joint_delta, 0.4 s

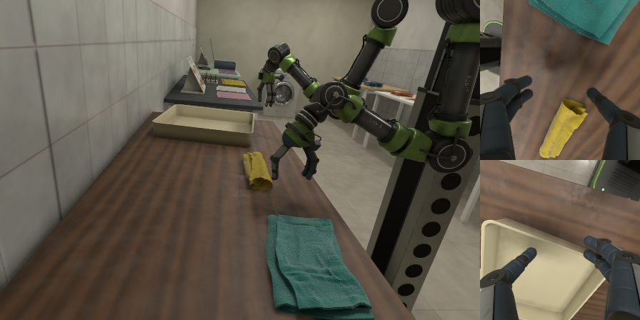R joints 21 8 119 -27 -96 -147, 469 -419 996, 0 -1 -100, -43 90 -1, 72, tips 0 -45 145, 12 44 147, -12 44 146. L joints -4 -14 129 -15 -78 -158, 414 231 915, 0 -1 -100, 94 34 0, 84, tips 0 51 145, 12 -50 146, -12 -50 147. Torso joints 661. Base. Camera 577 996 1249, -1 -93 -37, -99 -2 10

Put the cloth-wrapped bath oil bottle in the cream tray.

R500497508500496499501t500499500i500501500m500501500 L501496505501500499501t500500500i500499500m500500499 B534442393
